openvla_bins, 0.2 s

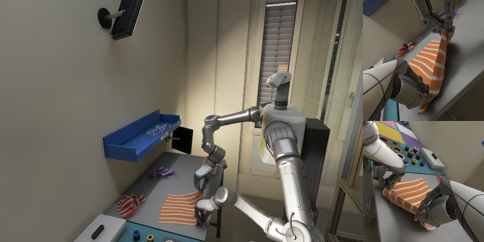R 124 405 1200, 1 96 27, -92 11 -37, 0, tips 19 50 133, 24 66 135, 7 59 136, -11 58 132. L 113 522 1077, -5 95 31, 88 19 -43, 0, tips 17 -43 135, 27 -53 135, 6 -53 135, -11 -51 132. Base. Camera 831, -1 -96 -28

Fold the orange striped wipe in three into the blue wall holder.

128 125 130 128 133 129 0 128 128 128 128 128 128 128 128 128 128 128 128 120 114 120 128 133 129 1 128 128 128 128 128 128 128 128 128 128 128 128 128 128 128
